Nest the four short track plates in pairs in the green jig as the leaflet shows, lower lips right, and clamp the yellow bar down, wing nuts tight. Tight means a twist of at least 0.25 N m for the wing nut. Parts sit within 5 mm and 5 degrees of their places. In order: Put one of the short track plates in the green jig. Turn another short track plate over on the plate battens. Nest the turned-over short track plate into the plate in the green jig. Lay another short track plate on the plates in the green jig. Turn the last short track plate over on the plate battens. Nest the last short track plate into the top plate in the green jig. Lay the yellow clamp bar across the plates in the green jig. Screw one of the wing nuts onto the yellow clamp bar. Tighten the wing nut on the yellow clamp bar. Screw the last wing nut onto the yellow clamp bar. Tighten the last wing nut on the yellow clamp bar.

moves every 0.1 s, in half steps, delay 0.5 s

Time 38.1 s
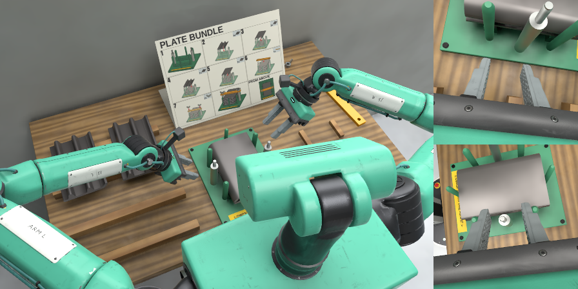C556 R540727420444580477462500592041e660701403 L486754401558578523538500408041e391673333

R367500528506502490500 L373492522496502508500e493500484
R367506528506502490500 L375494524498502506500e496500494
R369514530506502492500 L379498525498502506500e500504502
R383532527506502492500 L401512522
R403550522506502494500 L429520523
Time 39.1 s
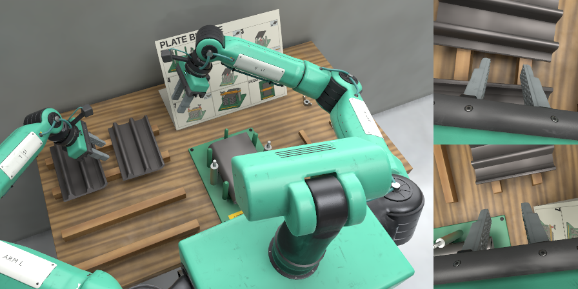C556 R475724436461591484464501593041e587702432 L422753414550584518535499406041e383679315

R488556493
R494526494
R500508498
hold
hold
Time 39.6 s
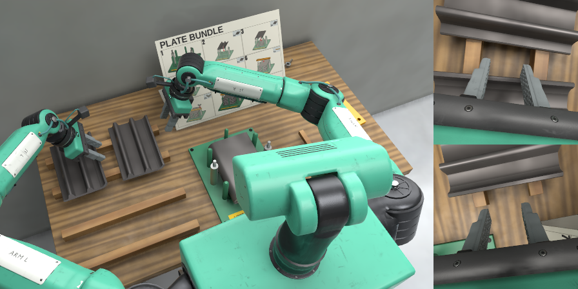C556 R467750437465593486464501593041e577711429 L420759417550585518535500406041e384683318

hold
hold
L504496500
L504496502
hold
L504498500
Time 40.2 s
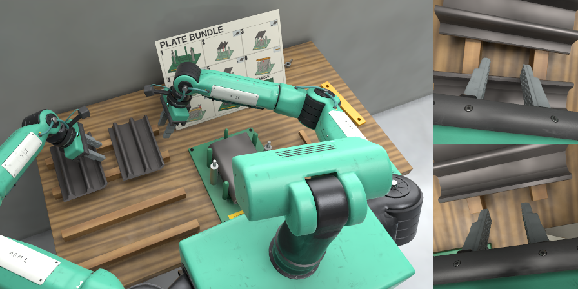C556 R465755436465593486464500593041e576714427 L420759416550585518535500406041e384682318

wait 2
R496516494 L512514501500498500500
R488536491 L522530503
R481550489 L528544507
R480552491502500500500 L530548509
R482546491 L531542511502498500500
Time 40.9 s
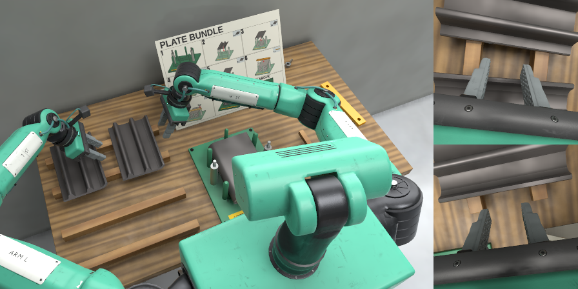C556 R465755436465593486464500593041e576714427 L420759417550585518535500406041e384682318

R484534491 L528528509
R486508493 L522504505e509500522
R490486492 L516486503
R492468494 L514470503
R492458494 L516458503
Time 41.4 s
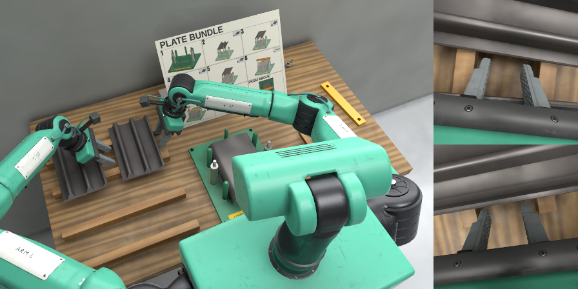C556 R461766434465593486464500593041e572718425 L426768419550585518536499407041e386686321

R492460492 L516460503
hold
L516478503
R492484494
R492480492 L516476505504502498500
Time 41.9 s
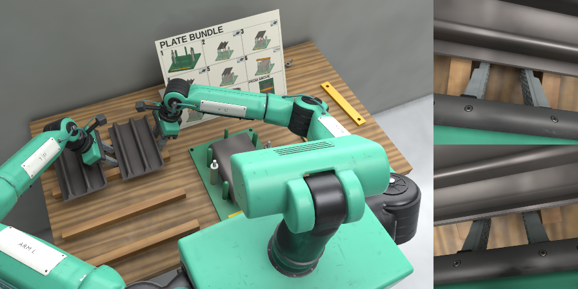C556 R458768434466593487464500593042e570719424 L428770420549585519537499407041e387687323

R494466490 L516462503
R495446488 L518442499
R497422484 L522416497
R503404482 L528402493
R517394479498500504500 L542390490
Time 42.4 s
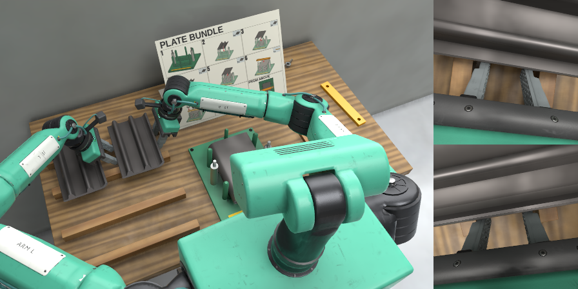C556 R458766434466593487463500593042e570718424 L428768419548586518537499407041e386685323

R535398474 L557392487504502496500e498456492
R557412471496500506500 L581404486e502460502
R577428471496498508500 L601424483506502494500e504466506
R591452470496498510500 L617446483
R601470469496498510500 L625462482506500494500
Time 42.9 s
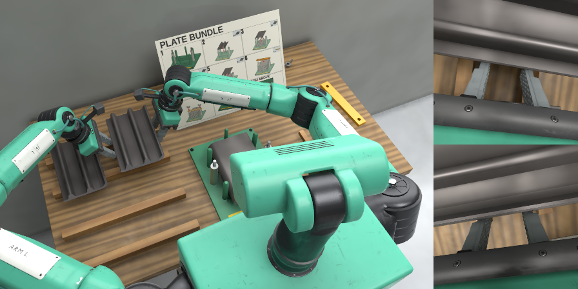C556 R460754432466593487464500593042e571713427 L429757418548586518537499407041e385679320

R603482469496498508500 L629472482
R605486469496498508500 L629478482506502494500
R605488469496498510500 L631480482506502492500e528480553
R605490469496498510500 L629480482e533476557
R605490469496496508500 L631478482504500494500
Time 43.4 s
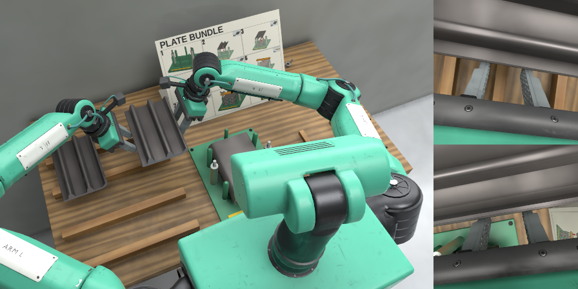C556 R480737426462591486464500593041e588708430 L450740412549585519538499407041e385669319

R603488469496496508500 L629478482506500494500
R601490467496498508500 L627480482506500492500
R595494468496498508500 L621482483
R577504471496498508500 L603494485506502492500e551484560
R555516475 L582506490e546494552
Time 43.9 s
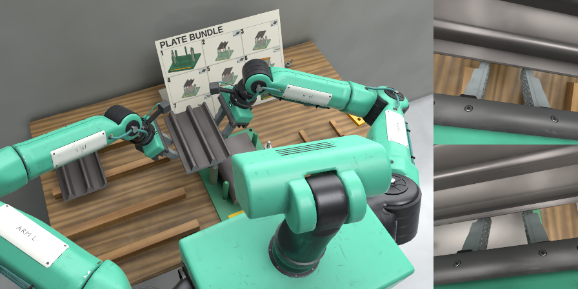C556 R506736422457589483463500593041e620710425 L476739407550584520539499408041e390663329

R527526481498498504500 L552516496e530510537
R505526486 L530516499e517518523
R491514486 L518504501
hold
R489490488
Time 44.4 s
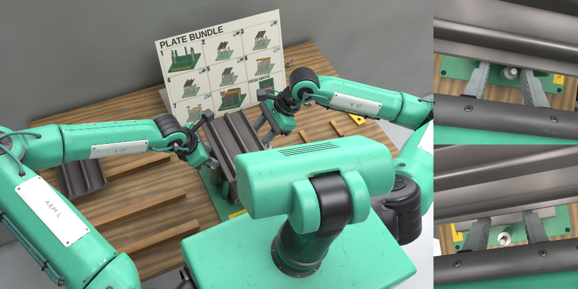C556 R535738416452586481462500593041e650705411 L506741402551583522540500408041e403656345

hold
hold
hold
R485504489 L512490501504500494500
R485516489500496504500 L510498502
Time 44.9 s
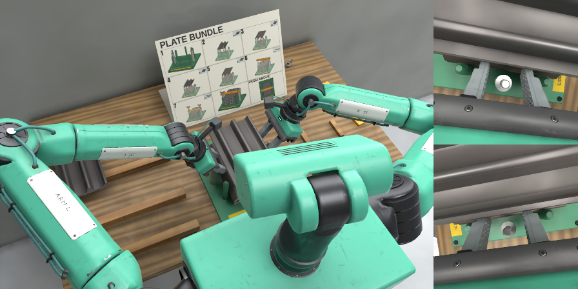C556 R539744415452586480462501592041e656704406 L509747401552583522540499408041e407658351

R485524489 L512506501
R486522491 L512508503
R487524489 L514512501504500494500
R487522489 L514514501
R489522488 L512516499504500496500
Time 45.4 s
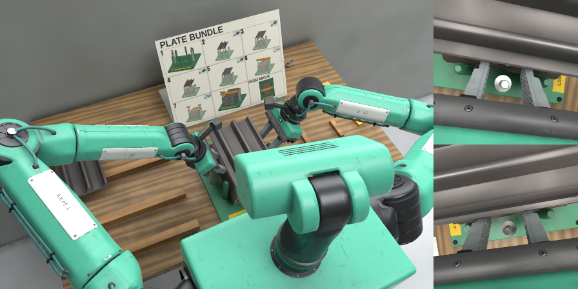C556 R539746415452586480462501592041e656704406 L509748401552583522540499408041e407658351

R492518490 L506514500e502516506
R498508494 L500506498e498510500
R504506498 L494498494
R508506500 L488496495
R510506502 L488494495
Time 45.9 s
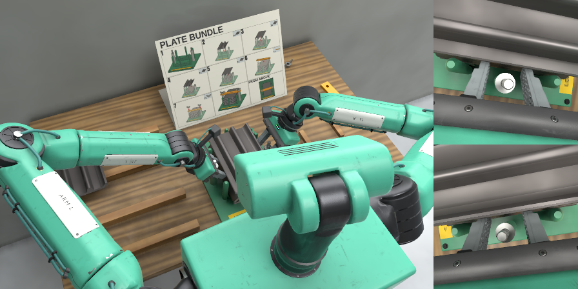C556 R539754415452585479461500592041e655707405 L509754401552582522541499409041e408663352

L492496494
hold
hold
hold
hold
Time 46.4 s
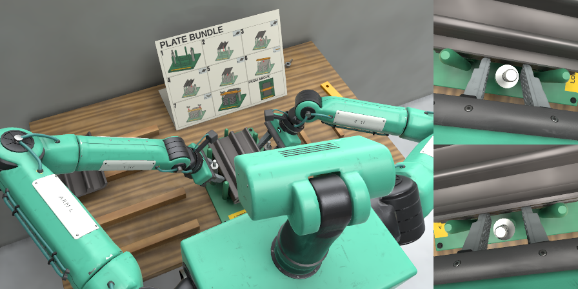C556 R540757416451585479460499592041e657707403 L508758400553581523540500408041e407666352

hold
L498498496
L496498496
hold
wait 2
R508484502 L490480492500500500505
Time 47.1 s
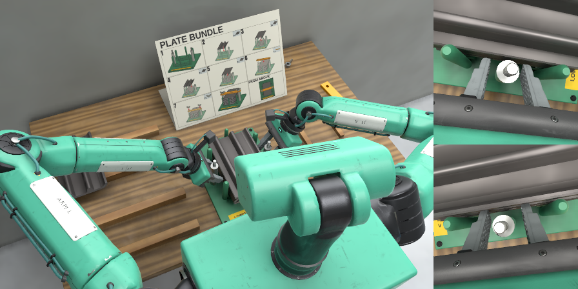C556 R541757416451585479460499592041e657707403 L507758400553581523540500409041e406666351

R518464505 L479460489
R524438507 L475434487e478456465
R528424507500500498500 L475418487e474454457
R528416507502500494500 L458418490496496496500e459474440
R524416507504500492500 L432432493492492490500e440504419
R514432503504500494500 L400454495485486483500e429536399
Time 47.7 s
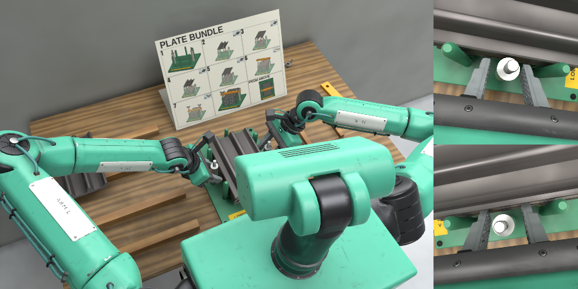C556 R541757416451585479460500592041e658707403 L506758399553581523540500409041e405665349

R508452502502500496500 L378472494479480479500
R504476500 L370486492475476475500
L368492492471474471500
L370496492468472467500
R500498498 L372496494468470467500e479536425
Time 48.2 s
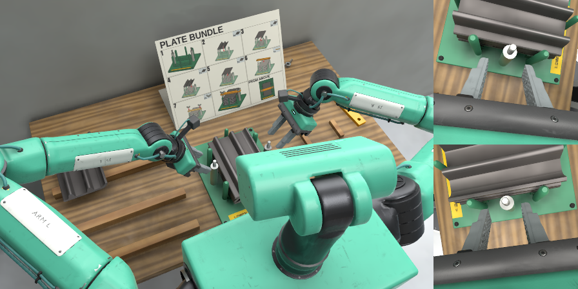C556 R549738419454586480461500592041e662698402 L495739397555580523543496410046e395657335

L372496494466466467500
L370494496464466466500
L370492496464466464500
L372494496466468465500
L370494496466468467500e497510488
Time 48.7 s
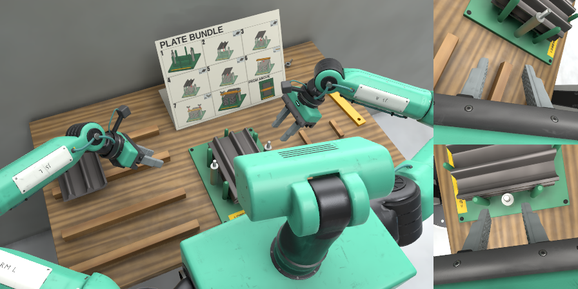C556 R550732419455587481461500592041e662696402 L465735396567572519556468423046e380672307

L370496498466468467500
L374506498469470469500
L378524498471472471500
L396554499473474473500
L418582500475476477500
